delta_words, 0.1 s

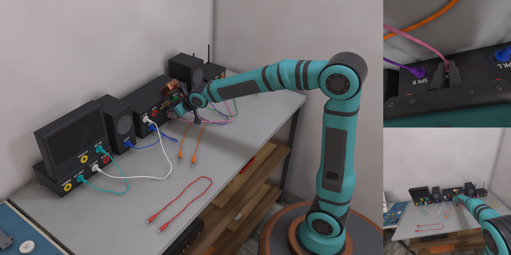R -97 914 1314, -56 71 42, -61 0 -79, 10. Camera 955, -1 60 80, 100 2 0

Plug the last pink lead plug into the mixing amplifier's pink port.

R down 1 away 1 tipaway 0 close 10
